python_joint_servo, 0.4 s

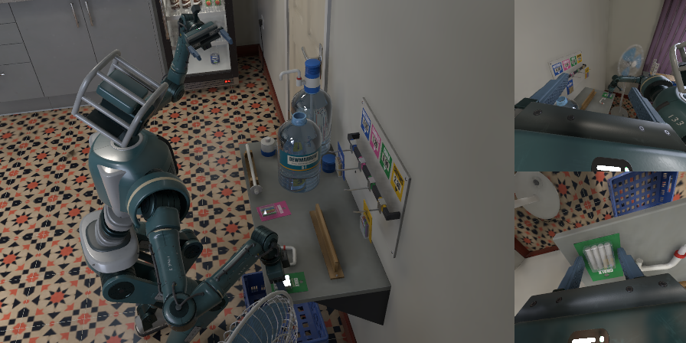R joints -34 65 35 126 65 -92 38, 322 -447 17, 20 -7 -98, 33 94 0, 61. L joints 80 40 -14 95 -54 79 -27, 397 154 520, 5 -100 -7, -98 -4 -22, 110. Torso joints 244. Base. Camera -92 -1290 1264, 30 70 -65, 90 -43 -5
right.servo_j([-0.588, 1.130, 0.613, 2.197, 1.129, -1.599, 0.663])
right.gripper.move(0.061)
left.servo_j([1.392, 0.691, -0.250, 1.657, -0.950, 1.377, -0.474])
left.gripper.move(0.110)
torso.move(0.244)
base.move(0.000, 0.000, 0.000)

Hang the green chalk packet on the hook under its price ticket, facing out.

right.servo_j([-0.587, 1.131, 0.612, 2.197, 1.129, -1.598, 0.664])
right.gripper.move(0.058)
